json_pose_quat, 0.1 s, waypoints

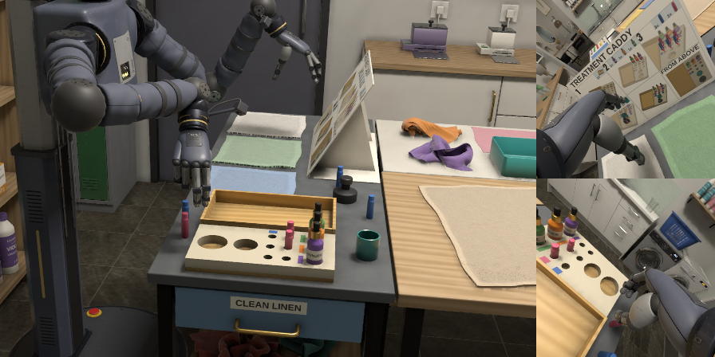R 390 -372 103, 2 -7 -100, 20 -98 8, 32, tips 14 23 125, 24 70 125, 7 70 125, -10 40 66, -21 39 60. L 531 302 200, 0 0 -100, -100 0 0, 96, tips 15 12 123, 21 -106 124, 4 -106 125, -12 -107 122, -28 -104 102. Base. Camera 656 -1675 689, -9 92 -38, 99 11 4
{"right": {"position": [0.390, -0.372, 0.103], "rotation": [0.038, 0.994, 0.100, 0.009], "gripper": 0.032, "thumb": [0.014, 0.023, 0.125], "index": [0.024, 0.070, 0.125], "middle": [0.007, 0.070, 0.125], "ring": [-0.010, 0.040, 0.066], "little": [-0.021, 0.039, 0.060]}, "left": {"position": [0.531, 0.302, 0.200], "rotation": [0.000, 0.707, -0.707, 0.000], "gripper": 0.096, "thumb": [0.015, 0.012, 0.123], "index": [0.021, -0.106, 0.124], "middle": [0.004, -0.106, 0.125], "ring": [-0.012, -0.107, 0.122], "little": [-0.028, -0.104, 0.102]}, "base": [0.000, 0.000, 0.000]}

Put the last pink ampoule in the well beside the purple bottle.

{"right": {"position": [0.365, -0.365, 0.098], "rotation": [0.036, 0.995, 0.092, 0.004], "gripper": 0.031, "thumb": [0.015, 0.023, 0.125], "little": [-0.021, 0.040, 0.059]}, "left": {"position": [0.532, 0.302, 0.200]}, "base": [0.000, 0.000, -0.001]}
